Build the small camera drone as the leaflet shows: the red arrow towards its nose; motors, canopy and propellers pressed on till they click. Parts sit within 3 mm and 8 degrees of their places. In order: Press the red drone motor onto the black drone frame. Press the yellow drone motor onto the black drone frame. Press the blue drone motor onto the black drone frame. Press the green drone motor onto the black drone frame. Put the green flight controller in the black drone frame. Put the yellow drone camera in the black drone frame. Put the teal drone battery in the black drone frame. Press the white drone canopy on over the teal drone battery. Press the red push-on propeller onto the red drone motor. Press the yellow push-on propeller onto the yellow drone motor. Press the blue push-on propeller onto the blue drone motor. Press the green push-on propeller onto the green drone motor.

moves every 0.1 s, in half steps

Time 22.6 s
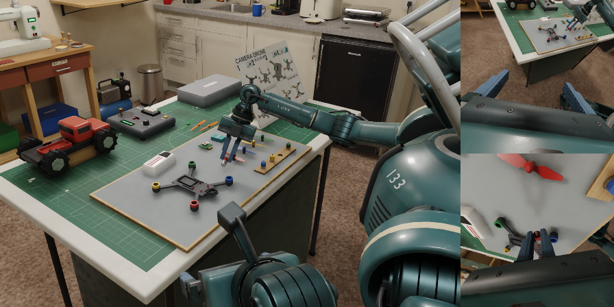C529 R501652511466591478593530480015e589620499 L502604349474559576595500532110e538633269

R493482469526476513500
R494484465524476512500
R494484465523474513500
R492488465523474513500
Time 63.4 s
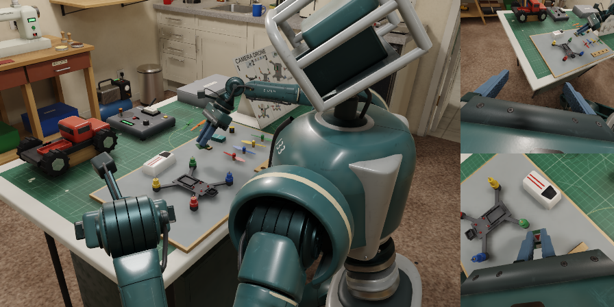C529 R480649530447581477459499591015e583610535 L460604376474559576595500532110e496633296

R499494436499538499500
R499496439499538499500
R499498439500536500500
R499502439500536500500
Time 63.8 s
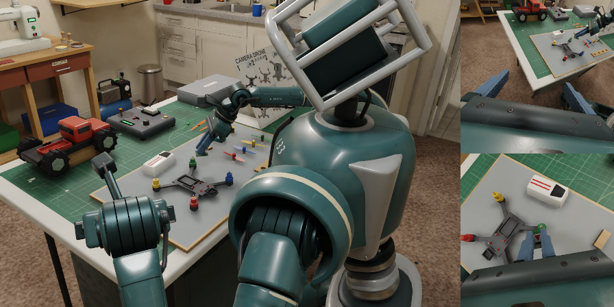C529 R480648516442581492486499599015e586609535 L460604376474559576595500532110e496633296

R499504439499538499500
R501506438499538499500
R501506438500538500500
R501510441500538500500
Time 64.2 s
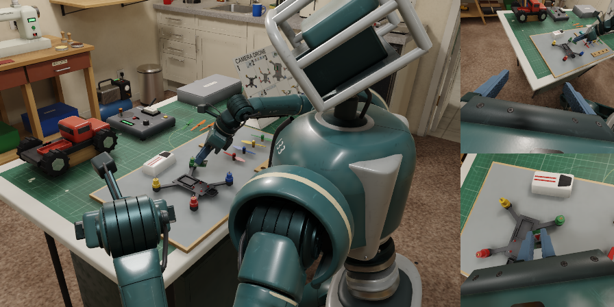C529 R480649502442581508514500599015e579613534 L460604376474559576595500532110e496633296

R501512443500538500500
R502512450500538500500
R503514456500538500500
R503516465500536500500
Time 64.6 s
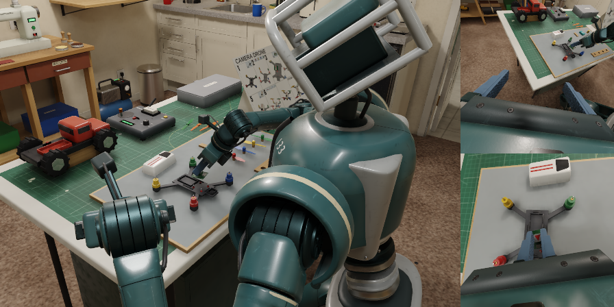C529 R481652492447581524542500591015e564622531 L460604376474559576595500532110e495633296

R503518473501536499500
R504516484501530499500e454520479
R503512491500524500500e467504488
Re483496495
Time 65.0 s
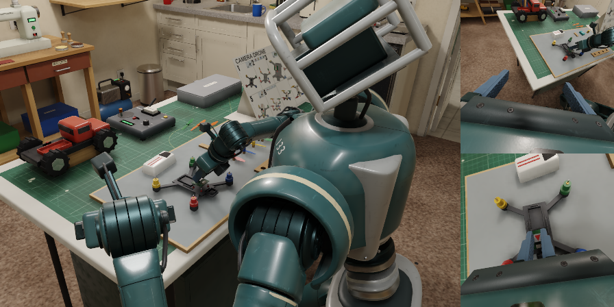C529 R481655488453581535560500580015e554627526 L460604376474559576595500532110e495633296

R499500499500504500500
hold
R500500500
hold
R501502501e502492504
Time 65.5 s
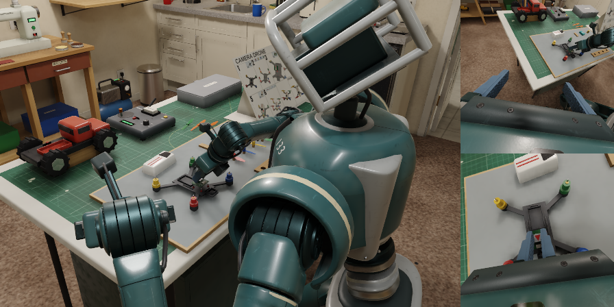C529 R481655488453581535560500580015e553627526 L460604376474559576595500532110e495633296

R501506501e503488506
R503510500e502490504
R500514500e502492504
R500516500
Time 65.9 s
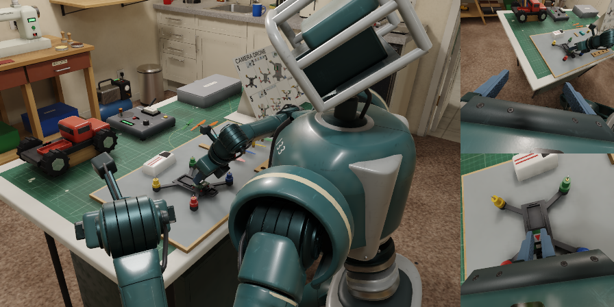C529 R482657488453581535560500580015e554624527 L460604376474559576595500532110e495633296

R500514500
R500510500
hold
hold
R500502500
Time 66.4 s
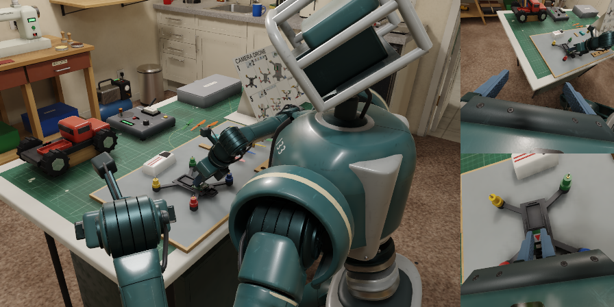C529 R481658489453581535560500580015e554625527 L460604376474559576595500532110e495633296

R500500500499500499513
hold
hold
hold
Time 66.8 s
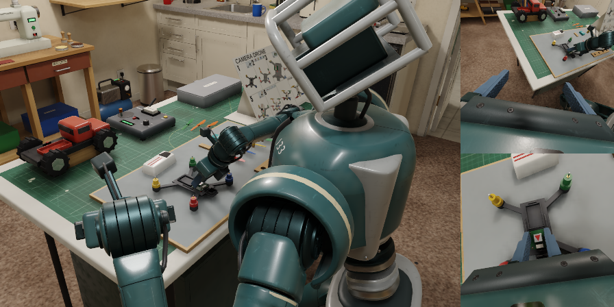C529 R481658488453581535560500580028e554625527 L460604376474559576595500532110e495633296

R501498501
R503490508
R505482518
R509482544500506500500
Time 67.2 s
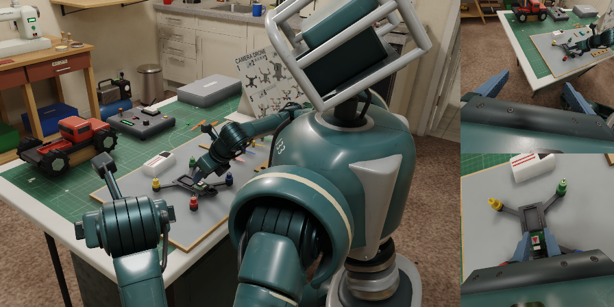C529 R482656492454581535560500580028e556623528 L460604376474559576595500532110e495633296

R515484569500514500513
R522488588500520500500
R526492595500522500500
R526492601500524500500
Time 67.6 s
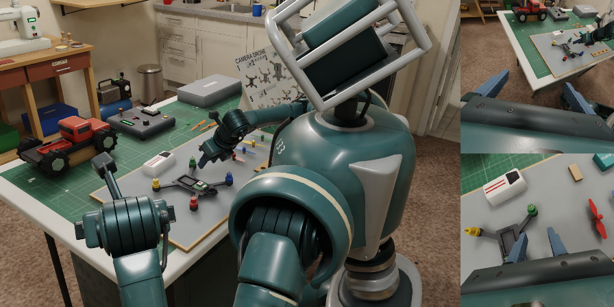C529 R487654511460582541572500570041e568618533 L460604376474559576595500532110e495633296

R526494601500526500500
R525496600501526501500e548470510
R526496598503524500500
R526498601501524499500
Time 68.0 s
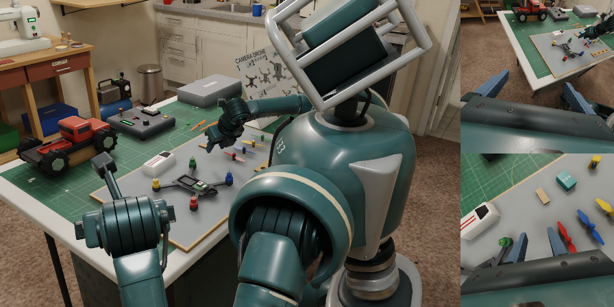C529 R493653534468581549584500555041e579612535 L460604376474559576595500532110e496633296

R526500598500524500500
R526498598500524500500
R526500598500526500500
R526502598501526501500
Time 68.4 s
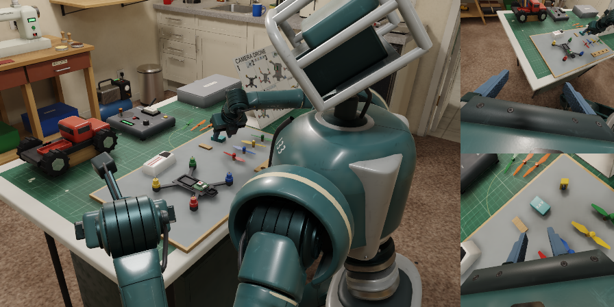C529 R498653555478582554593500537041e585609535 L460604376474559576595500532110e496633296

R526502598501524501500
R526504598500524500500
R525506594500524500500
R523506581501524501500
